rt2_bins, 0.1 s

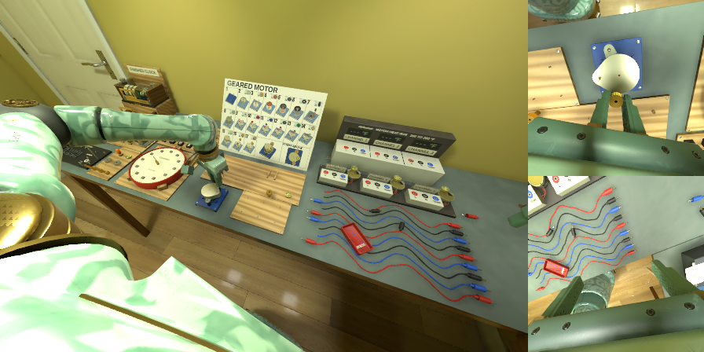R 519 -356 232, 0 0 -100, 0 -100 0, 110. L 413 383 59, 0 0 -100, 18 98 0, 20. Base. Camera 147 39 531, 58 33 -74, 49 -87 0

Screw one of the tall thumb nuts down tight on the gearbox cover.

0 128 128 128 128 128 128 0 128 128 128 128 128 170 173 128 128 128
